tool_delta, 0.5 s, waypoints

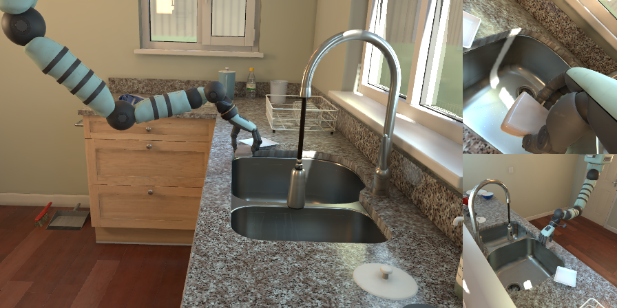R 62 418 1416, 0 100 0, 99 0 11, 46, tips 15 14 125, 23 75 125, 5 75 126, -13 70 122, -33 69 110. Base. Camera 1394, 1 30 96, 100 -3 0

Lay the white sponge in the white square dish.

R500500500500500500485t499505499i500498500m500499500r500498499l500500500 B504645502
